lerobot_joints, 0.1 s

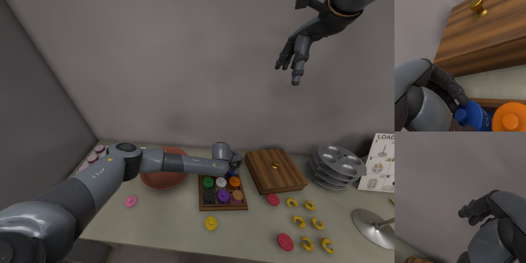R joints 85 70 -40 89 -103 96 -145, 577 -187 578, 0 0 -100, 100 0 0, 96, tips 17 -13 122, 29 106 123, 6 107 125, -18 107 121. L joints 62 22 -88 79 39 -39 49, 578 -114 78, -2 0 -100, -74 68 1, 28, tips 17 -25 123, 26 -69 125, 6 -69 124, -13 -40 66. Torso joints 812. Base. Camera 133 11 724, 73 10 -67, 14 -99 0
{"right_j1.pos": 84.8, "right_j2.pos": 69.9, "right_j3.pos": -39.9, "right_j4.pos": 89.0, "right_j5.pos": -102.7, "right_j6.pos": 95.9, "right_j7.pos": -145.1, "right_grip.pos": 100, "right_thumb_x.pos": 16.8, "right_thumb_y.pos": -12.7, "right_thumb_z.pos": 121.9, "right_index_x.pos": 29.1, "right_index_y.pos": 106.0, "right_index_z.pos": 123.5, "right_middle_x.pos": 5.6, "right_middle_y.pos": 107.0, "right_middle_z.pos": 124.6, "right_ring_x.pos": -18.0, "right_ring_y.pos": 106.8, "right_ring_z.pos": 121.1, "left_j1.pos": 62.4, "left_j2.pos": 22.1, "left_j3.pos": -88.2, "left_j4.pos": 78.8, "left_j5.pos": 39.4, "left_j6.pos": -39.0, "left_j7.pos": 49.1, "left_grip.pos": 29, "left_thumb_x.pos": 17.0, "left_thumb_y.pos": -24.5, "left_thumb_z.pos": 123.1, "left_index_x.pos": 25.5, "left_index_y.pos": -69.0, "left_index_z.pos": 124.8, "left_middle_x.pos": 5.6, "left_middle_y.pos": -69.0, "left_middle_z.pos": 124.2, "left_ring_x.pos": -13.1, "left_ring_y.pos": -40.4, "left_ring_z.pos": 66.4, "t1.pos": 812.3, "forward.pos": 0.0, "left.pos": 0.0, "turn_left.pos": 0.0}

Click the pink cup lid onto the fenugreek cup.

{"right_j1.pos": 84.8, "right_j2.pos": 69.9, "right_j3.pos": -39.9, "right_j4.pos": 89.0, "right_j5.pos": -102.7, "right_j6.pos": 96.0, "right_j7.pos": -145.1, "right_grip.pos": 100, "right_thumb_x.pos": 16.8, "right_thumb_y.pos": -12.7, "right_thumb_z.pos": 121.9, "right_index_x.pos": 29.1, "right_index_y.pos": 105.9, "right_index_z.pos": 123.5, "right_middle_x.pos": 5.6, "right_middle_y.pos": 107.0, "right_middle_z.pos": 124.6, "right_ring_x.pos": -18.0, "right_ring_y.pos": 106.8, "right_ring_z.pos": 121.1, "left_j1.pos": 63.5, "left_j2.pos": 24.5, "left_j3.pos": -87.0, "left_j4.pos": 83.1, "left_j5.pos": 39.9, "left_j6.pos": -41.5, "left_j7.pos": 49.5, "left_grip.pos": 30, "left_thumb_x.pos": 17.1, "left_thumb_y.pos": -24.4, "left_thumb_z.pos": 123.1, "left_index_x.pos": 25.6, "left_index_y.pos": -69.5, "left_index_z.pos": 125.0, "left_middle_x.pos": 5.6, "left_middle_y.pos": -69.6, "left_middle_z.pos": 124.2, "left_ring_x.pos": -13.2, "left_ring_y.pos": -40.4, "left_ring_z.pos": 66.5, "t1.pos": 812.3, "forward.pos": 0.1, "left.pos": 0.0, "turn_left.pos": 0.0}
